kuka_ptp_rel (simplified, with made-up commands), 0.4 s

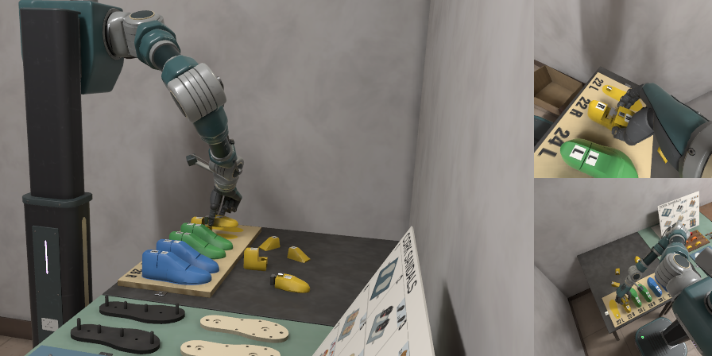R joints -66 40 17 116 67 -19 -13, 191 -314 68, -1 26 -97, 100 0 0, 40, tips 15 19 124, 25 71 125, 7 76 125, -10 42 56, -22 41 51. Torso joints 813. Base. Camera -1208 -785 511, 95 22 -21, 23 -97 4

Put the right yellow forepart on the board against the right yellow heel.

PTP_REL {A1 0.12, A2 -0.10, A3 -0.11, A4 -0.02, A5 -0.19, A6 -0.04, A7 0.07}
GRIP(25.0)
